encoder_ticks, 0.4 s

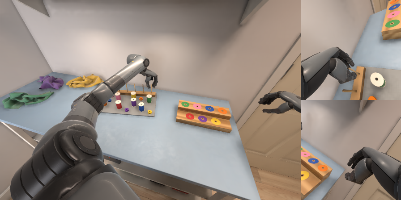R joints 52 35 -28 78 74 -47 -8, 758 -81 180, 23 44 -87, 71 53 46, 23, tips 17 27 123, 25 66 125, 6 66 125, -14 67 121. L joints 30 62 -9 75 72 -69 -16, 642 505 96, -1 0 -100, -96 27 1, 20, tips 17 -28 124, 25 -65 125, 6 -65 125, -13 -40 67. Torso joints 583. Base. Head 41 40. Camera 114 56 548, 58 50 -64, 66 -75 0
2642,2450,1734,2936,2888,1508,1958,23,17,27,123,25,66,125,6,66,125,-14,67,121,2393,2756,1945,2906,2870,1265,1864,20,17,-28,124,25,-65,125,6,-65,125,-13,-40,67,583,0,0,2048,2514,2502

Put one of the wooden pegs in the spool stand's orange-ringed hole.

2642,2450,1734,2937,2888,1508,1958,23,17,27,123,25,66,125,6,66,125,-15,67,121,2393,2756,1945,2906,2870,1264,1865,4,17,-36,124,24,-56,125,6,-55,125,-13,-40,66,583,0,0,2048,2514,2503
